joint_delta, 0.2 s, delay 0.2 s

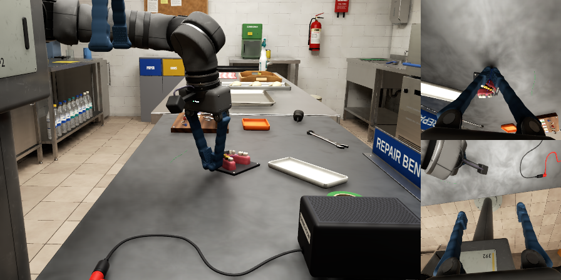R joints 109 33 -73 125 -106 127 -130, 327 -94 263, 0 0 -100, 5 -100 0, 124. L joints 84 16 -91 100 -143 118 -85, 489 18 23, 11 14 -98, -78 63 0, 0. Camera 523 -754 273, -5 97 -25, 100 5 1

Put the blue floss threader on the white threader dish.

L498455498510496515547500
